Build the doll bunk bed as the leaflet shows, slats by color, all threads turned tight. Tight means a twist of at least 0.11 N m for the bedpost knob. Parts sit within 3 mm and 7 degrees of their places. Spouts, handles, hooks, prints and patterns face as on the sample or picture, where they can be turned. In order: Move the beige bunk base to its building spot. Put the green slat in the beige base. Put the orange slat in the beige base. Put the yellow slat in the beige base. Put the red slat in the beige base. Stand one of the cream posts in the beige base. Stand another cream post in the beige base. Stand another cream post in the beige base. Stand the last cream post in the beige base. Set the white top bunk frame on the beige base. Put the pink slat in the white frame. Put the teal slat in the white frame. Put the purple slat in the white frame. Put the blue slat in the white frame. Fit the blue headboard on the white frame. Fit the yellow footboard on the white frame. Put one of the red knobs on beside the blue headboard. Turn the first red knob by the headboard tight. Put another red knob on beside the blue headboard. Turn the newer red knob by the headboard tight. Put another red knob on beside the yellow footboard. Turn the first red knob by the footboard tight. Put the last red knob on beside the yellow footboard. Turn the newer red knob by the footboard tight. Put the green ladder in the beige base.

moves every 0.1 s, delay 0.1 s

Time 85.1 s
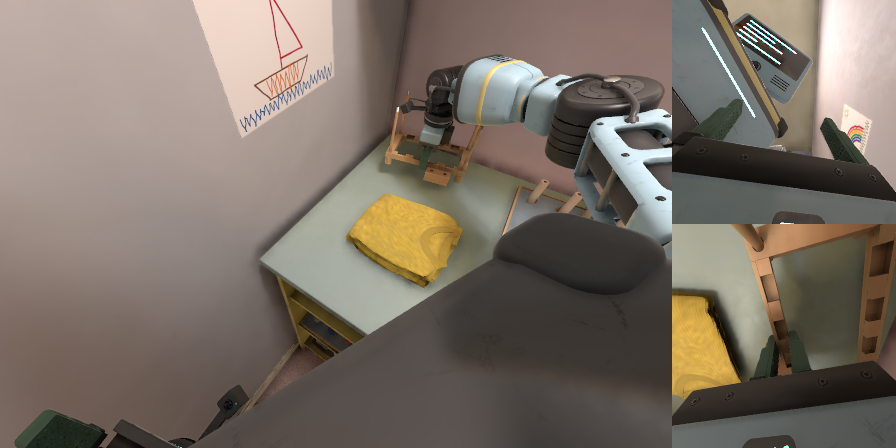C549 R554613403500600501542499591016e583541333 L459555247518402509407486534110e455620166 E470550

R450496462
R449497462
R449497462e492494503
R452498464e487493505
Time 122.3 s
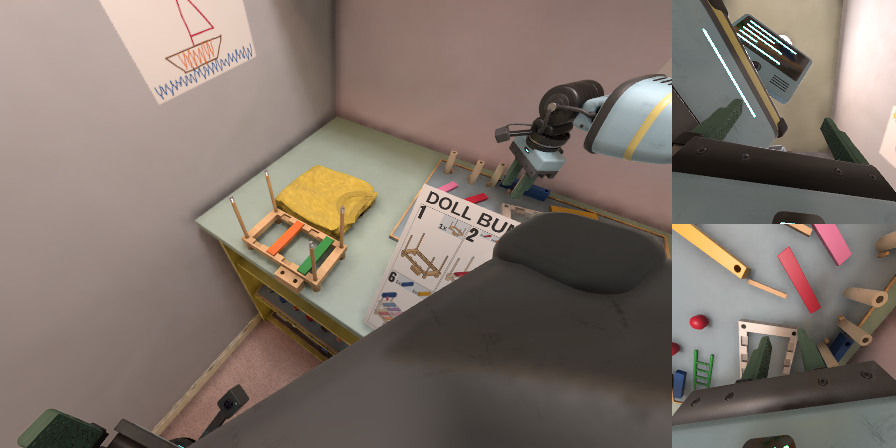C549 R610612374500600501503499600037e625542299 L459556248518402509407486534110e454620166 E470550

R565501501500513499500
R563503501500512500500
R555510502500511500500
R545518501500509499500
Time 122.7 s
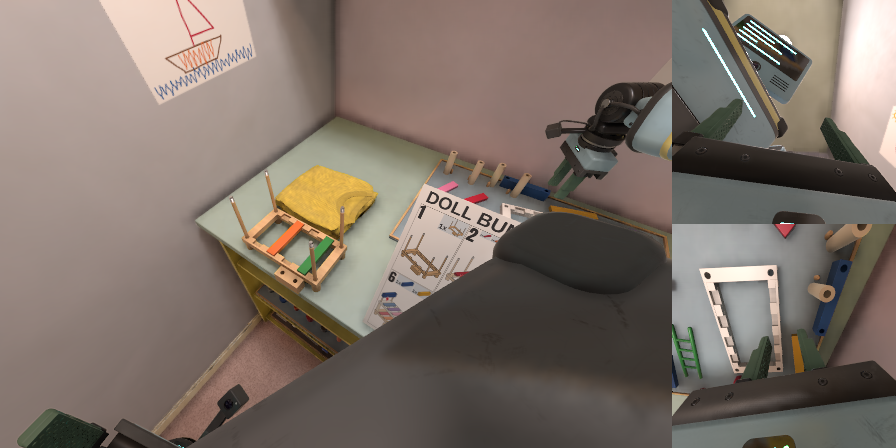C549 R638613375500600500521500598037e624543301 L459556248518402509407486534110e454620166 E470550

R527523501501505499500
R511523501501502499500
R502514501
R500505501
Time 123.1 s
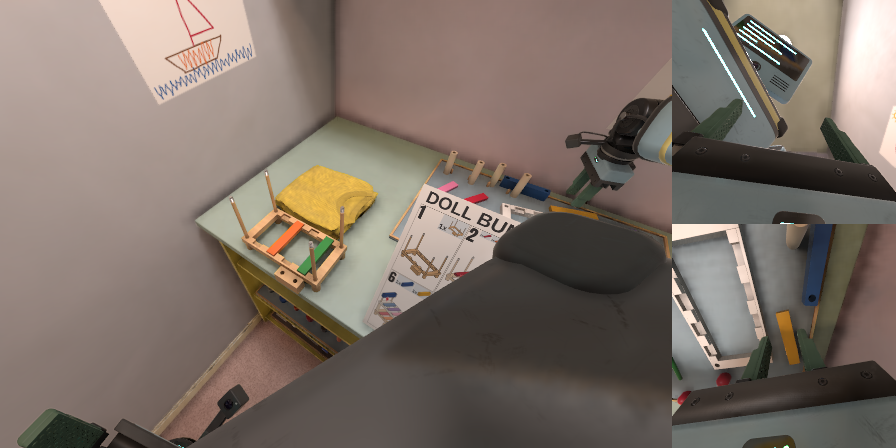C549 R648622375501600501528499596037e621545305 L459556248518402509407486534110e454620166 E470550

hold
hold
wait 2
R504506499
R509513498
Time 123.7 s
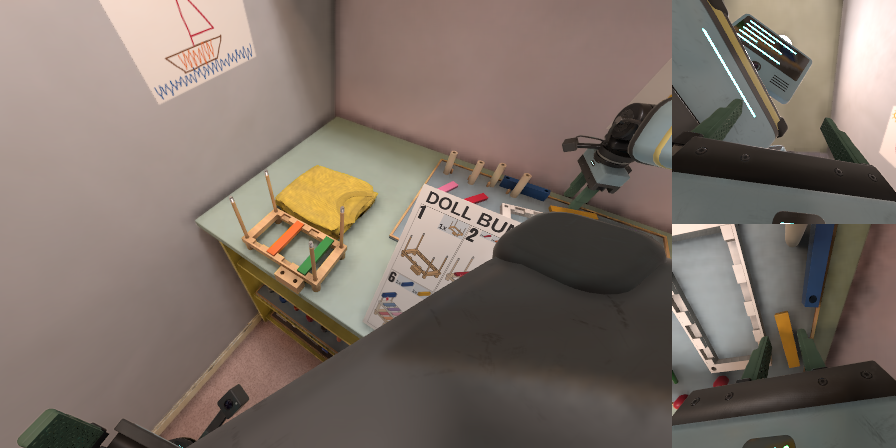C549 R648622375501600501528499596037e620545306 L459556248518402509407486534110e455620166 E470550

R510518499
R508519499
R504516499
R502512499
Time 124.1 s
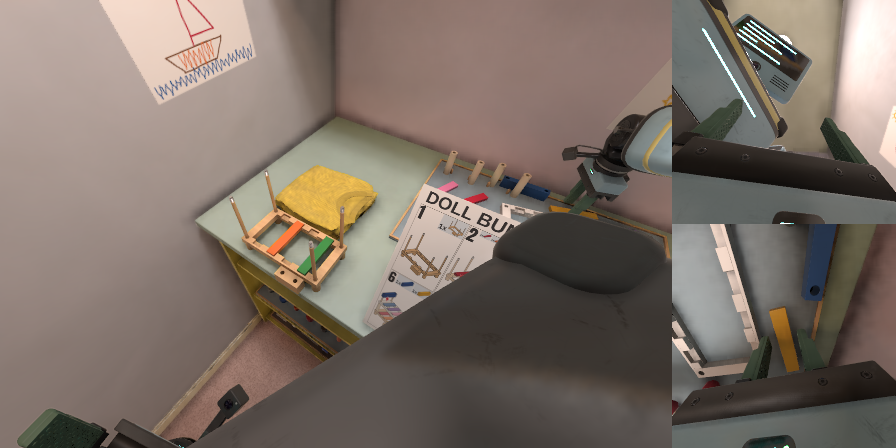C549 R652629374502600501528499596037e617549310 L459556248518402509407486534110e454620166 E470550

R501508500
R500504500
hold
hold
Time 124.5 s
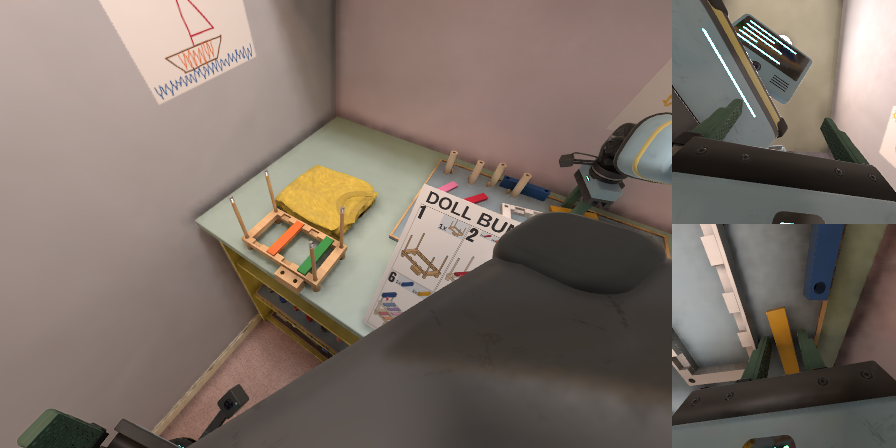C549 R652632374502600501528499596037e615551311 L459556248518402509407486534110e454620166 E470550

hold
R500500500500500500463
hold
hold
hold
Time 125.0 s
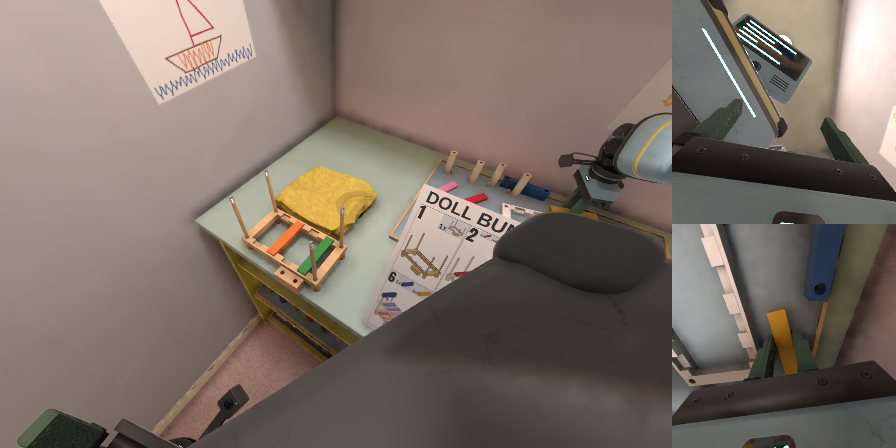C549 R652632374502600501528499596022e615551311 L459556248518402509407486534110e455620166 E470550

hold
hold
R498488500
R494475500500499500500
R482469498500496500500
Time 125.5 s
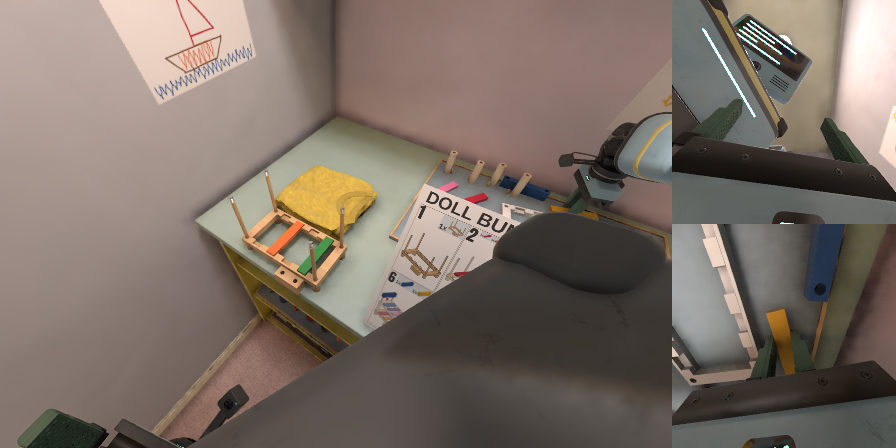C550 R651629374502600501528499596021e618547308 L459556248518402509407486534110e454620166 E470550

R469470498500493500500
R456474498500491500500
R445480497500489500500
R438484496500488500500
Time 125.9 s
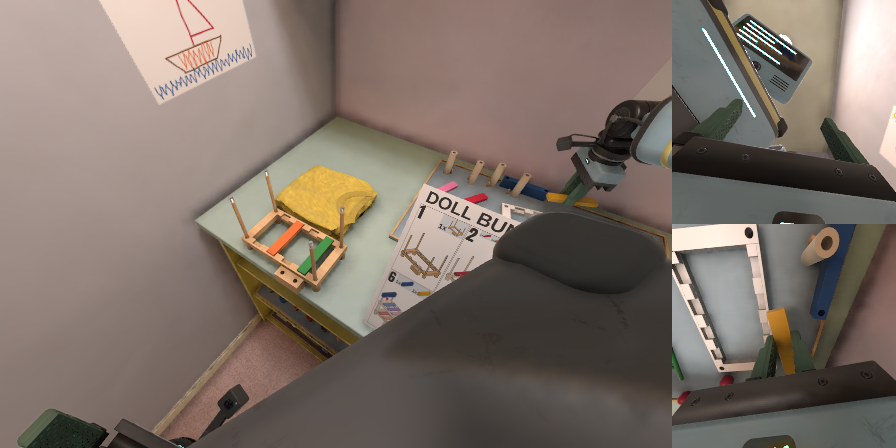C549 R636617373502600501517498599021e626542298 L459556248518402509407486534110e454620166 E470550

R436485496499488501500
R436485496499487501500
R436485497499487501500
R437485496499488501500
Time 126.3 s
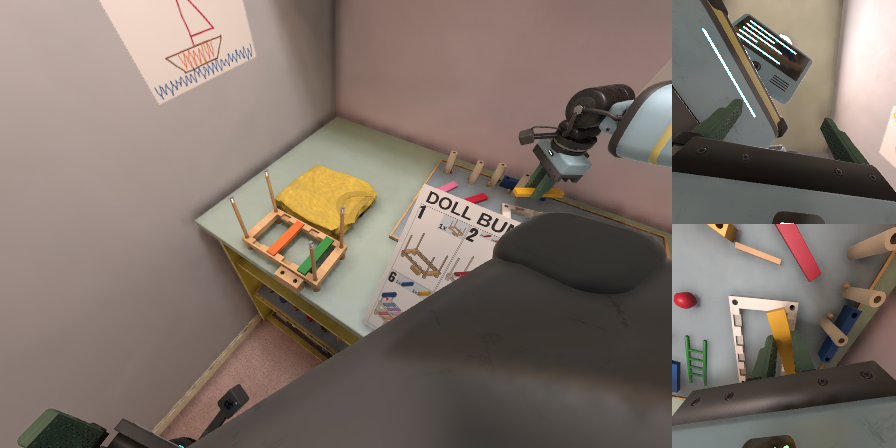C549 R609611372501600502498498600021e626541298 L459556248518402509407486534110e455620166 E470550

R437485495500488500500
R437485493500487500500
R438484492499487500500
R438484491499487501500
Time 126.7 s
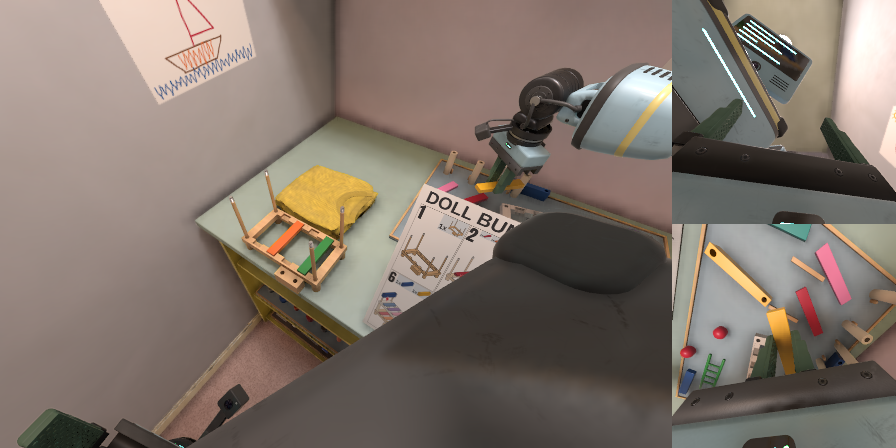C549 R582604369501600501480499598021e621542305 L459556248518402509407486534110e455620166 E470550

R438484490500487501500e481499524
R438484489500488500500e478495525
R439484488500488500500
R439485486500488500500
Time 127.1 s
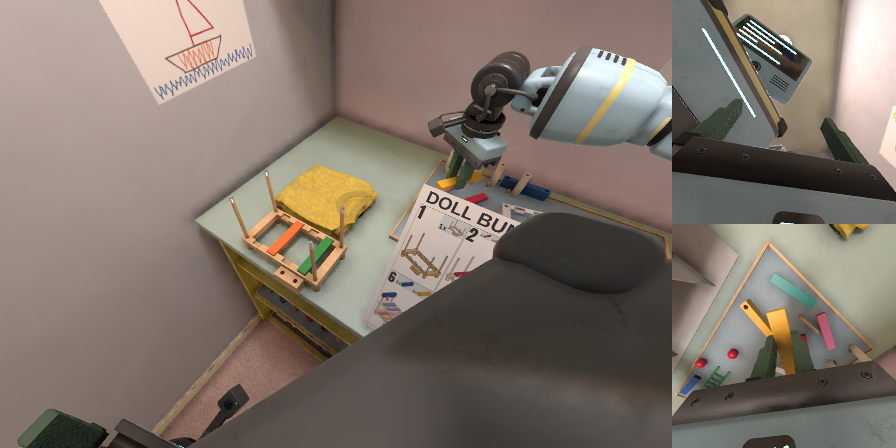C549 R555597365501600501462499593021e611541316 L459556248518402509407486534110e455620166 E470550

R440485484499487500500
R440484483499487501500
R440484483500488501500
R440485482500488500500e457491524
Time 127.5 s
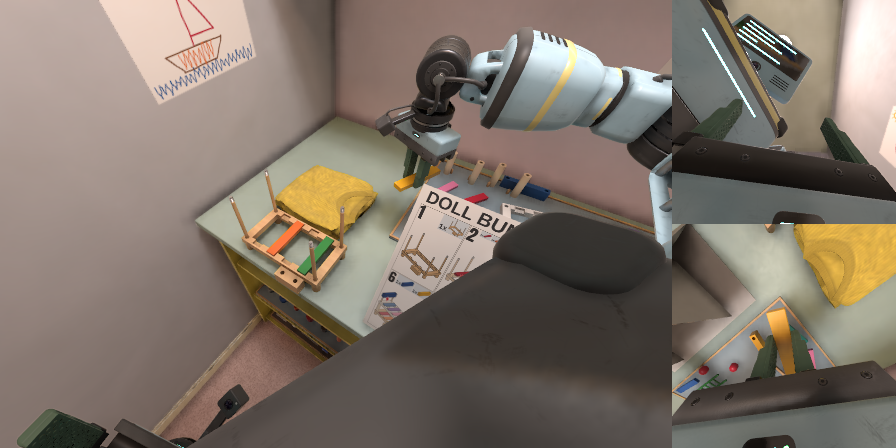C549 R528590358500600501445499584021e596539327 L459556248518402509407486534110e455620166 E470550

R440485480500487500500e453489522
R440484480500487501500e451491519
R441484480500488501500e448493516
R441487479500488500500e447491512
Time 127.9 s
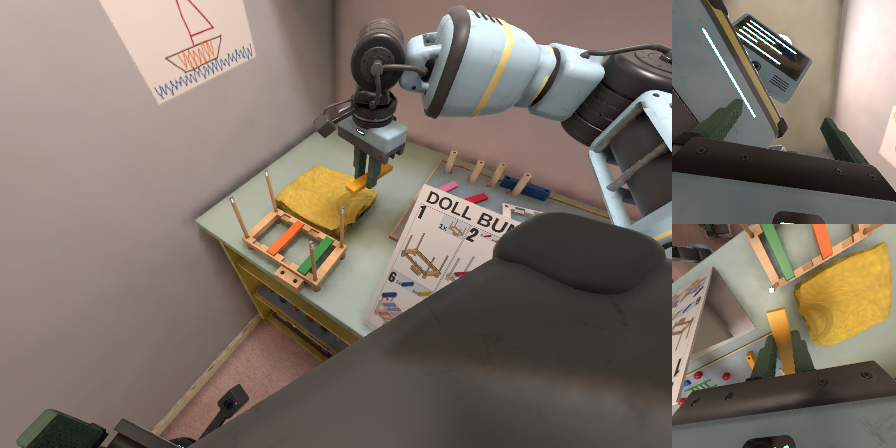C549 R502583349500600501430499572021e575535335 L459556247518402509407486534110e455620166 E470550

R441492480500488500500
R446509482500489500500
R455530484500490501500
R472529490500494501500
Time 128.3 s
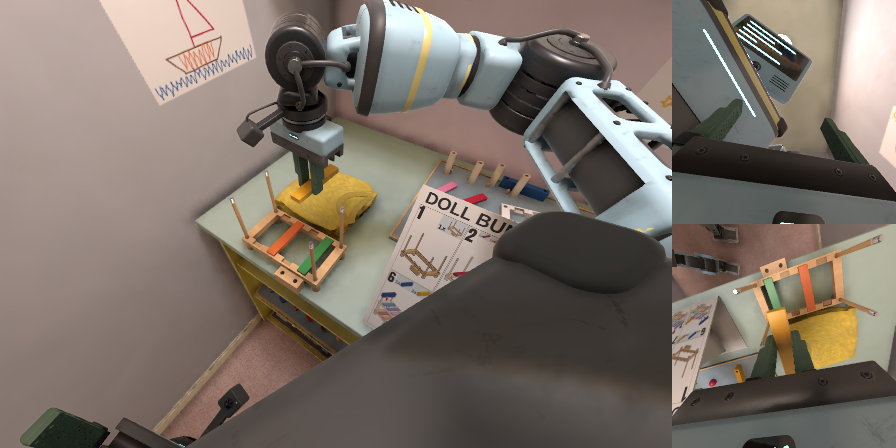C549 R478585341500600501419500559021e553537338 L459556248518402509407486534110e455620166 E470550

R489513496
hold
R501500500
R500500500500499500500
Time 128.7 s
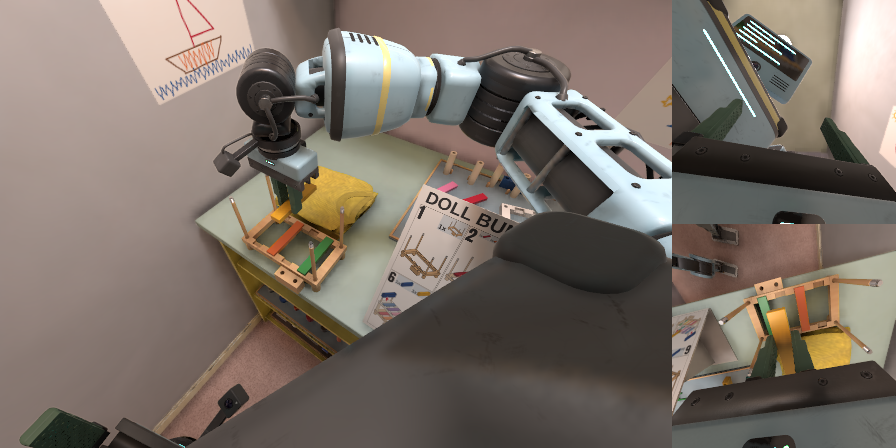C549 R473590339500600501417499556021e550538338 L459556248518402509407486534110e454620166 E470550

hold
R500500500e500496500
Re500488500
Re500480499
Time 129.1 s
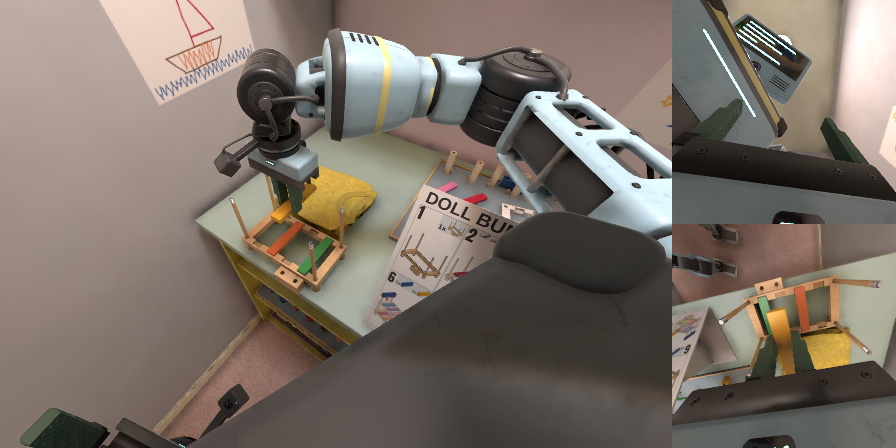C549 R473590339500600501417499555021e550536338 L459556248518402509407486534110e454621166 E470550

Re500478498
Re499477497
R500501500e497476496
Re497480496
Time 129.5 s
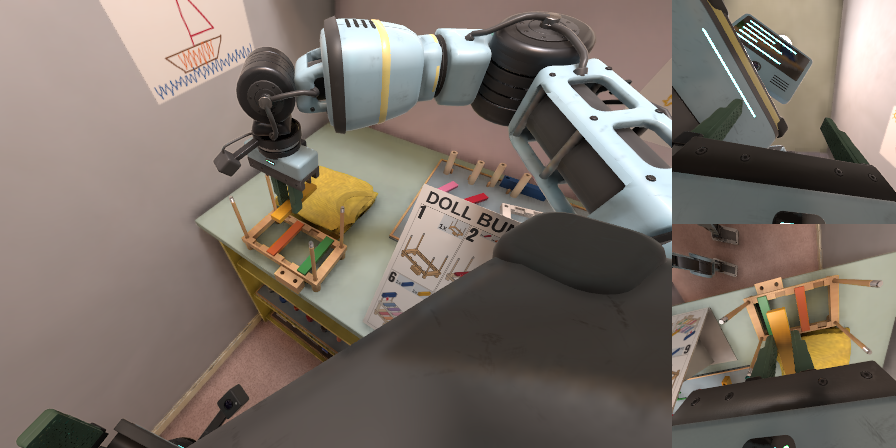C549 R473590339500600501417499555021e550526336 L459556248518402509407486534110e455620166 E470550

hold
hold
hold
hold
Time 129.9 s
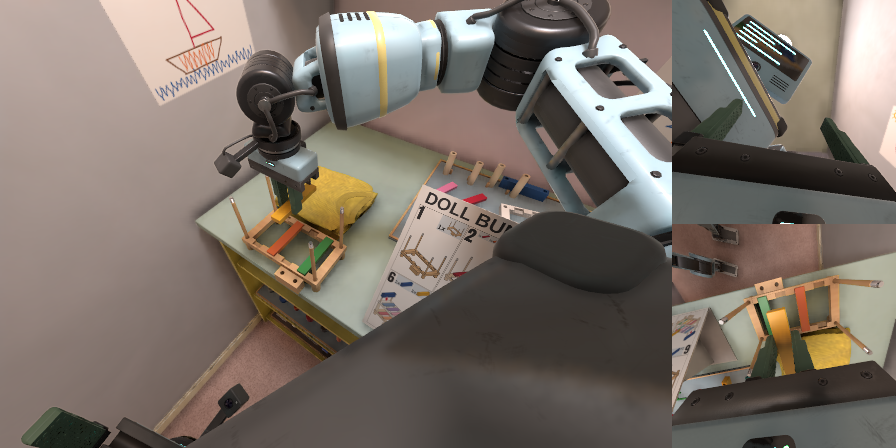C549 R473591339500600501417499555021e549524336 L459556248518402509407486534110e454620166 E470550

R498525500
R497552499
R498566499
R499560501500500500500
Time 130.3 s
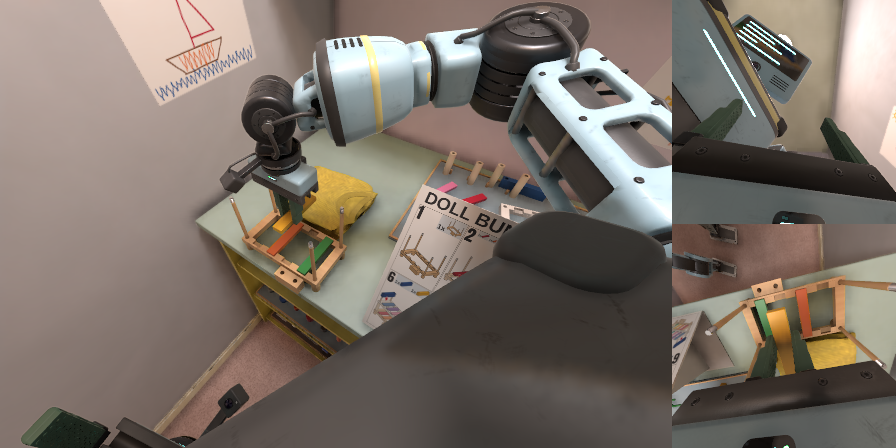C549 R472605339500600501417499555021e547533337 L459556248518402509407486534110e454620166 E470550

R500548500e492522501
R500532499
R500516500
hold
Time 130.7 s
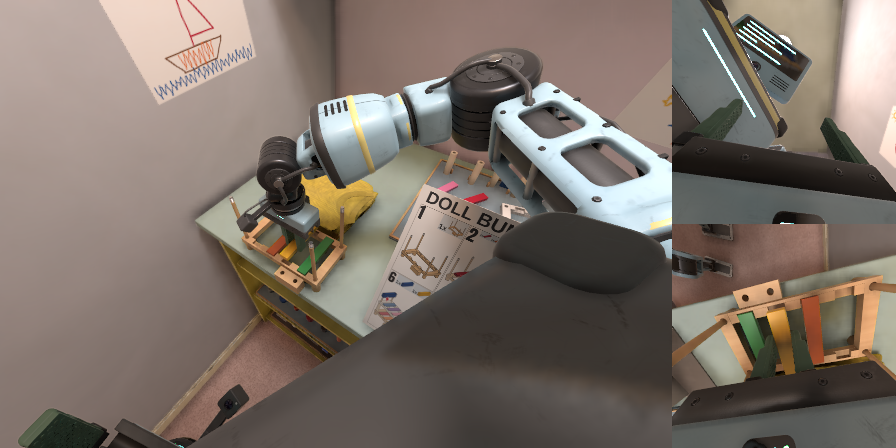C549 R473622339500600501417500555021e544540337 L459556248518402509407486534110e455620166 E470550

hold
hold
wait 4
R500501499
R500502499
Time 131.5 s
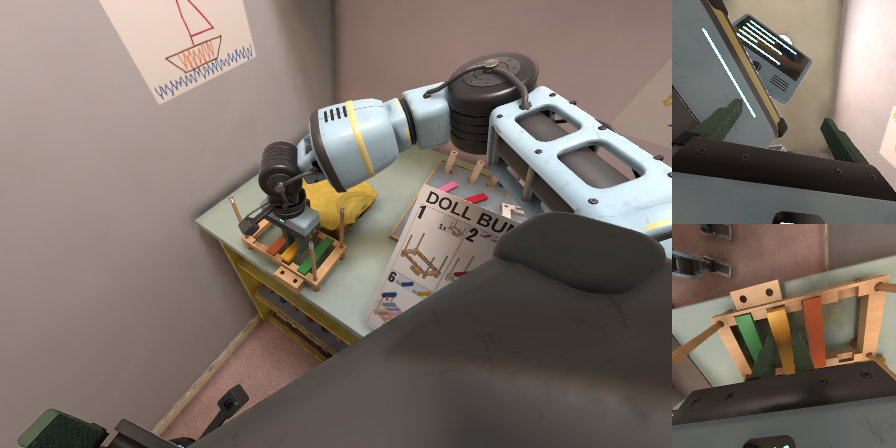C549 R473623339500600501417499555021e544540337 L459556248518402509407486534110e454620166 E470550

R500504499
R500504500
R500505500
R500505500
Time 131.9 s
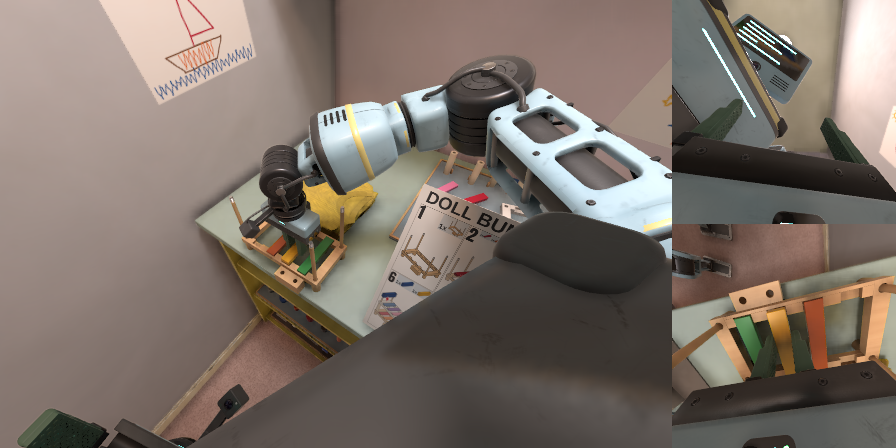C549 R473625339500600501417500555021e544541337 L459556248518402509407486534110e454620166 E470550

R500505500
R500504500
R500503500
hold
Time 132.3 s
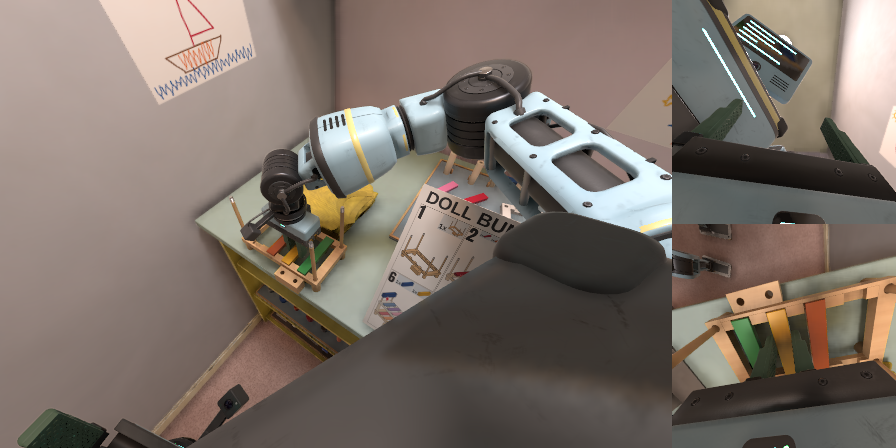C549 R473626339500600501417499555021e544542337 L459556248518402509407486534110e454620166 E470550

R500500500
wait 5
R500500500500500500510
R500500500500500500509
hold
hold
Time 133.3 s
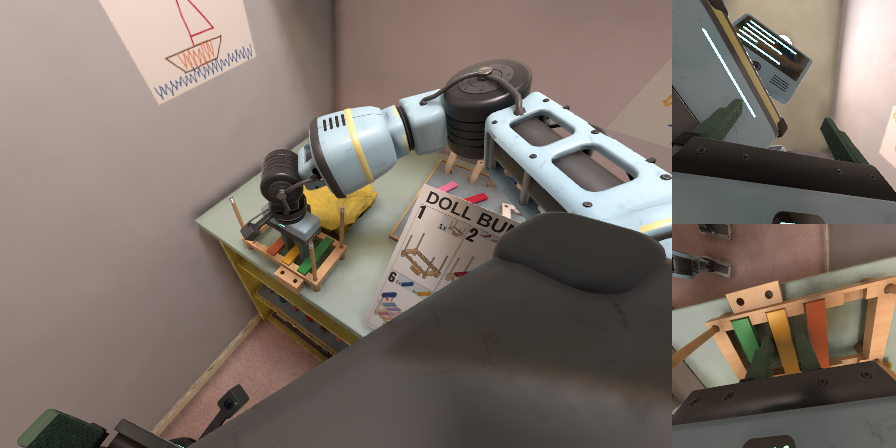C549 R473626339500600501417499555030e544542337 L459556248518402509407486534110e454620166 E470550

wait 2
R501486500
R502471502
R507458508500502500500
R515455516500503500503
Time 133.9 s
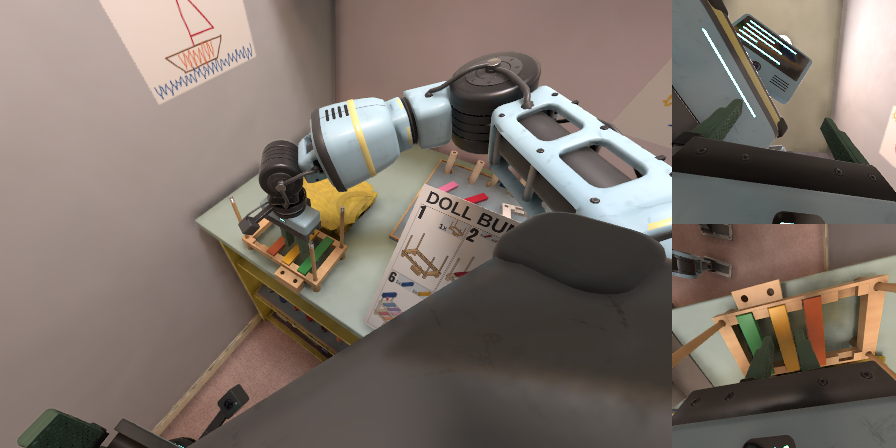C549 R473618339500600501417499556030e547537337 L459556248518402509407486534110e455620166 E470550

R527463530500505500500
R539479540500507500500e535490499
R544495547500509500500e536497498
R546506548500509500500e531504498
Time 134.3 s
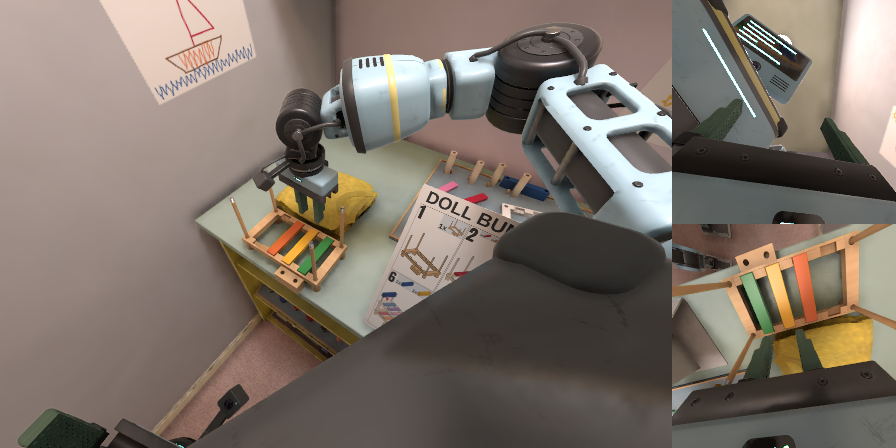C549 R486605353500600501422499563033e561532337 L459556248518402509407486534110e454620166 E470550

R548512546500509499500
R549511544500509500500
R553511539500509500500
R557512533500510500500
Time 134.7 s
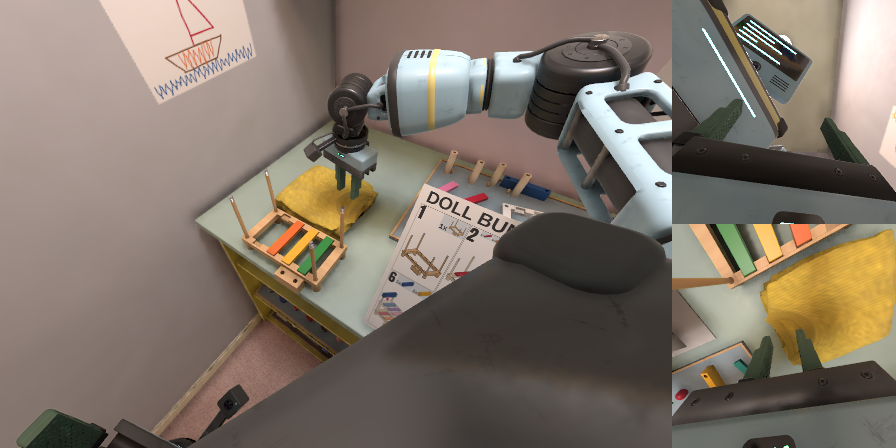C549 R507609373500600501432499573033e574536335 L459556247518402509407486534110e455620166 E470550

R560512526500510500500e533505490
R562512519501510500500e533503489
R564511512501509499500
R565512506500509499500
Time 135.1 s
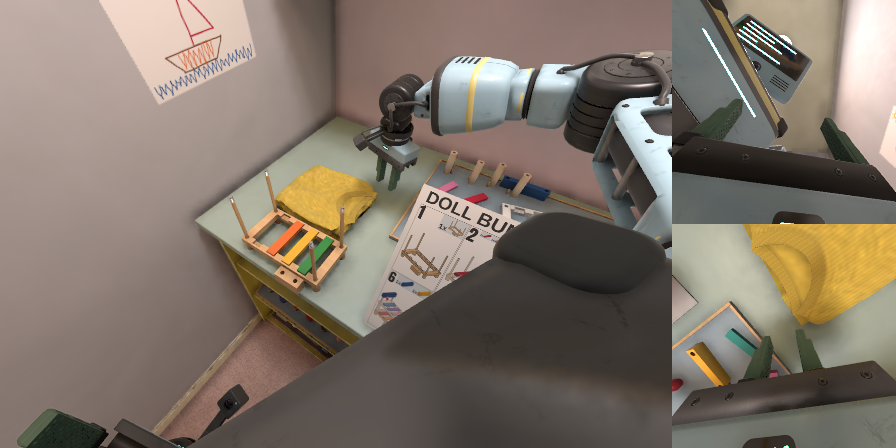C549 R533614383500600501443499582033e589538331 L459556248518402509407486534110e454620166 E470550

R566512501500509500500
R566511497500509500500
R565510496500509500500
R562510496500508500500
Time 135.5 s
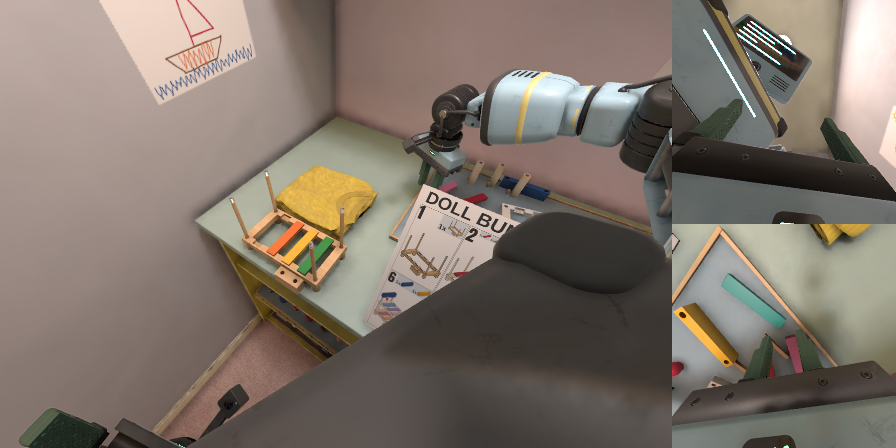C549 R562620383500600501454500589033e605541321 L459556248518402509407486534110e454620166 E470550

R549508497500506500500
R534505498500505500500
R517503499
hold
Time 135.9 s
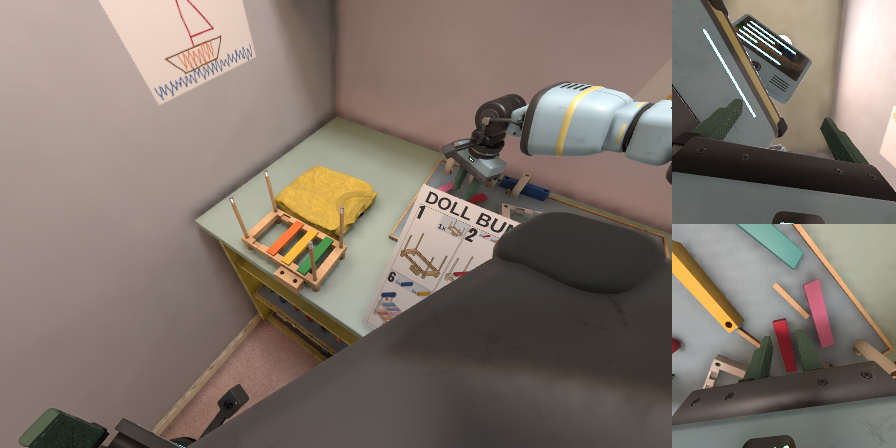C549 R581623382500600501463499593033e611543315 L459556248518402509407486534110e454620166 E470550

R500500500500500499500
hold
hold
hold
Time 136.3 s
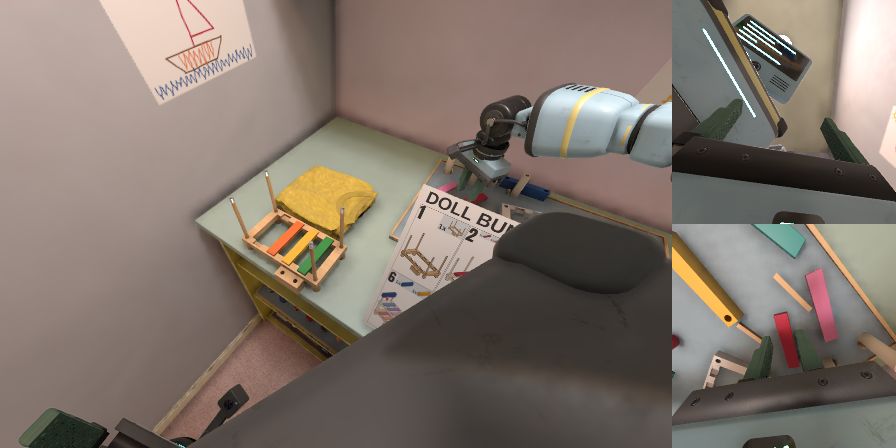C549 R582623382501600501463500593033e611543316 L459556248518402509407486534110e454620166 E470550

R504506502
R509513504
R510518504
R507518503
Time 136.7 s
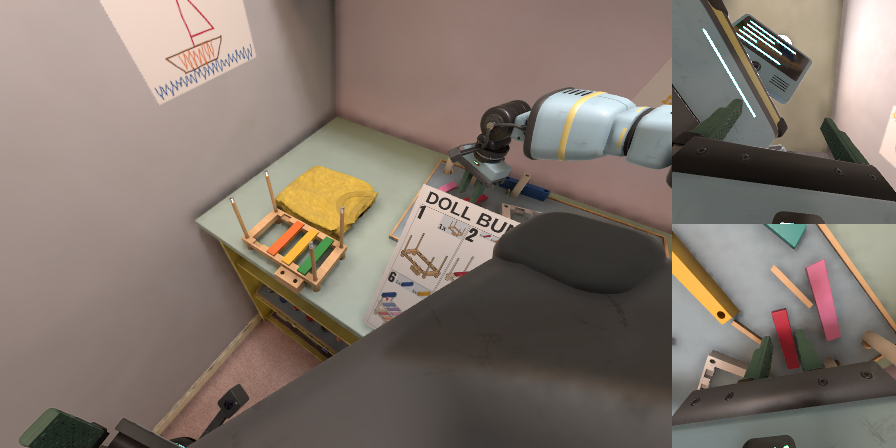C549 R585627383501600501463500593033e610544316 L459556248518402509407486534110e454620166 E470550

R504516502
R502512501e495500505
R501507500
R500503500
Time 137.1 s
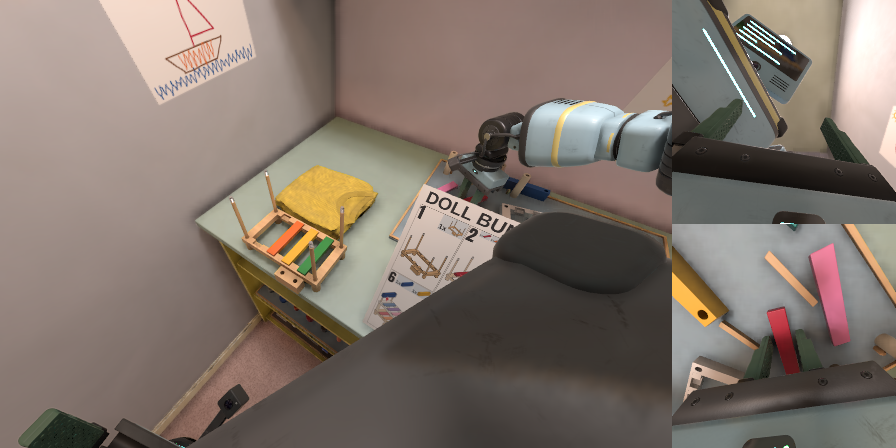C549 R586632384501600501463500593033e609544318 L459556248518402509407486534110e455620166 E470550

hold
hold
R500500500500500499467
hold
